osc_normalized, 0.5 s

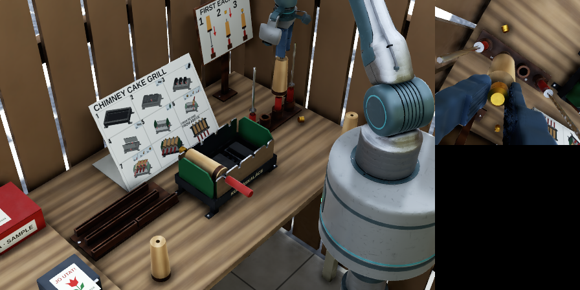R 448 -444 287, 0 0 -100, 7 100 0, 21. Base. Camera -3 1202 1325, 29 -70 -65, -92 -38 0

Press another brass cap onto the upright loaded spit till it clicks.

[0.007, -0.007, 0.070, 0.000, 0.000, 0.000, 1.00, 0.000, 0.000, 0.000]
